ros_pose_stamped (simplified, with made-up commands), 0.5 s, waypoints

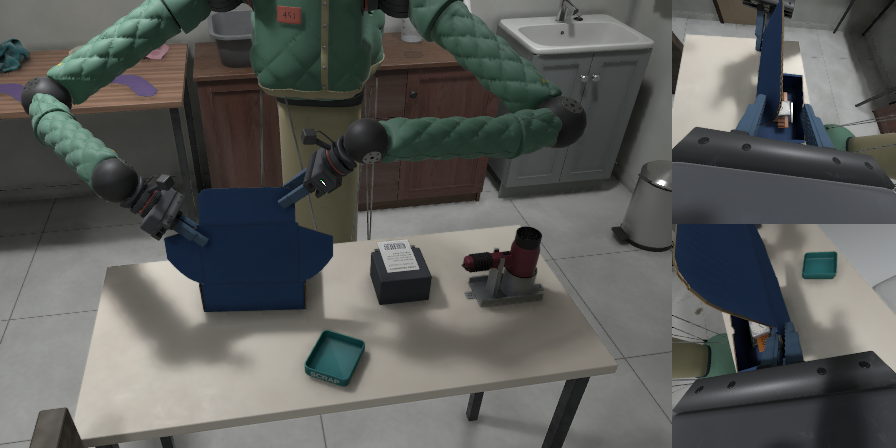R 729 -156 203, 0 77 -64, 100 1 1, 5. L 663 18 281, 1 -77 -64, -100 0 -2, 50. Base. Camera 1678 204 964, -80 -7 -60, -9 100 0
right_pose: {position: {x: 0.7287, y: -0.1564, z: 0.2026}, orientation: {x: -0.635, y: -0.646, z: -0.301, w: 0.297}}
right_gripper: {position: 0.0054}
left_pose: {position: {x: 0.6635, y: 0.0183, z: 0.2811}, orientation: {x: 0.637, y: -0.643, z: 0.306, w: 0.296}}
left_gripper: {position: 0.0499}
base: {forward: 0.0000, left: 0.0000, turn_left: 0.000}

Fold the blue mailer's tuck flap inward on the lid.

right_pose: {position: {x: 0.7305, y: -0.1574, z: 0.2034}, orientation: {x: -0.643, y: -0.639, z: -0.299, w: 0.298}}
right_gripper: {position: 0.0001}
left_pose: {position: {x: 0.6449, y: 0.0189, z: 0.2378}, orientation: {x: 0.639, y: -0.643, z: 0.299, w: 0.299}}
left_gripper: {position: 0.0490}
